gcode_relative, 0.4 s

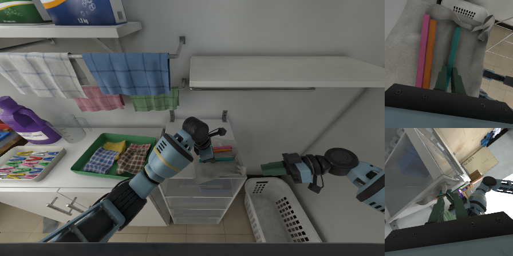R 404 -279 945, 13 88 -47, -89 31 34, 22. L 480 -89 903, 3 -38 -92, -100 -7 -1, 11. Base. Head 0 43. Camera 152 0 1397, 73 0 -68, 0 -100 0

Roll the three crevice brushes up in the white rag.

T1 G91 G1 X2.2 Y2.8 Z5.5 A-5.0 B8.5 C-4.3 S22.3
T2 G91 G1 X-0.8 Y0.0 Z0.3 A0.1 B0.0 C0.8 S7.3
